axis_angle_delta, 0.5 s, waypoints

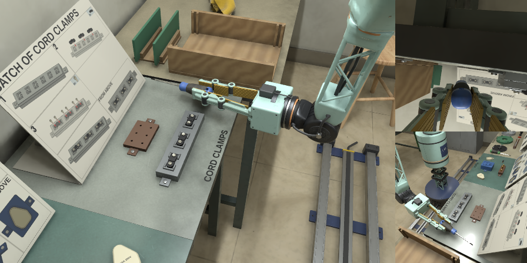R 619 -764 54, 98 -16 -8, 17 99 0, 32. Camera 394 28 726, 21 -67 -71, -96 -29 0

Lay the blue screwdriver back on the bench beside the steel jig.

position: 0.3 0.1 -0.3; rotation: -0.38 -0.86 -0.33 1.3; gripper: 0.0
